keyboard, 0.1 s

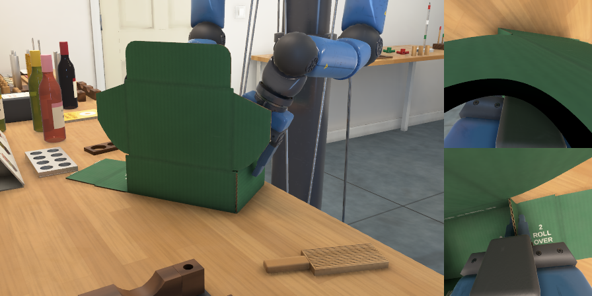R -171 351 896, -21 89 -41, -90 0 44, 6. L 38 287 837, -40 90 17, -81 -43 39, 70. Base. Camera 371, 0 30 95, 100 0 0

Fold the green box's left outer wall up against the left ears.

R> x6 L> f4 k3 l3 x8
